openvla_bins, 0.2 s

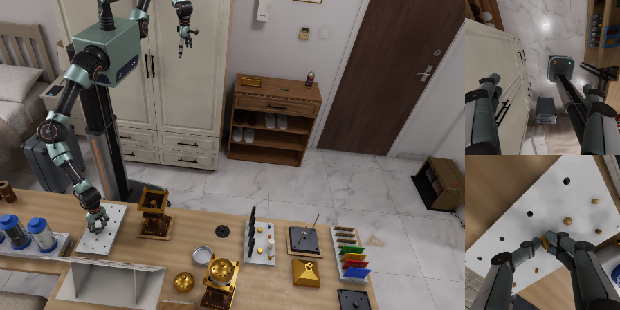R -641 356 1511, -9 74 67, -65 47 -60, 4, tips 0 -10 146, 12 12 146, -12 11 147. L -279 -613 1816, -9 73 67, -24 64 -73, 126, tips 0 75 145, 12 -74 147, -12 -74 147. Base. Camera 1377, 9 -73 -67

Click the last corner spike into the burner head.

128 124 124 128 128 128 1 128 128 128 128 128 128 128 128 128 128 128 128 128 128 128 255 128 128 128 128 128 128 128 128 128 128 128 128
